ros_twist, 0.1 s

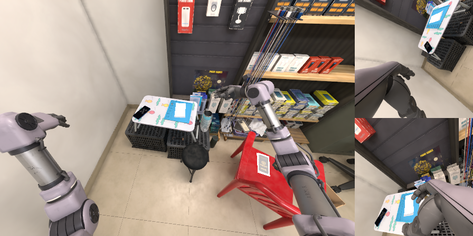R 619 -472 874, 40 79 -46, 72 -58 -38, 60, tips 15 9 124, 24 84 125, 5 84 125, -11 40 66, -27 38 60. L 660 313 923, 29 44 -85, -75 66 8, 96, tips 15 12 123, 26 -105 124, 5 -106 125, -16 -106 122, -40 -102 103. Base. Head -25 51. Camera 228 -33 1328, 57 -27 -78, -43 -90 0

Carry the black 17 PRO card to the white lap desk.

right_twist: {linear: {x: 0.000, y: 0.000, z: 0.000}, angular: {x: 0.00, y: 0.00, z: 0.00}}
right_gripper: {position: 0.060}
right_thumb: {thumb_x: 0.000, thumb_y: 0.000, thumb_z: 0.000}
right_index: {index_x: 0.000, index_y: 0.000, index_z: 0.000}
right_middle: {middle_x: 0.000, middle_y: 0.000, middle_z: 0.000}
right_ring: {ring_x: 0.000, ring_y: 0.000, ring_z: 0.000}
right_little: {little_x: 0.000, little_y: 0.000, little_z: 0.000}
left_twist: {linear: {x: 0.000, y: 0.000, z: 0.000}, angular: {x: 0.00, y: 0.00, z: 0.00}}
left_gripper: {position: 0.096}
left_thumb: {thumb_x: 0.000, thumb_y: 0.000, thumb_z: 0.000}
left_index: {index_x: 0.000, index_y: 0.000, index_z: 0.000}
left_middle: {middle_x: 0.000, middle_y: 0.000, middle_z: 0.000}
left_ring: {ring_x: 0.000, ring_y: 0.000, ring_z: 0.000}
left_little: {little_x: 0.000, little_y: 0.000, little_z: 0.000}
cmd_vel: {linear: {x: -0.260, y: -0.165}, angular: {z: 0.14}}
head: {pan: 0.00, tilt: 0.00}
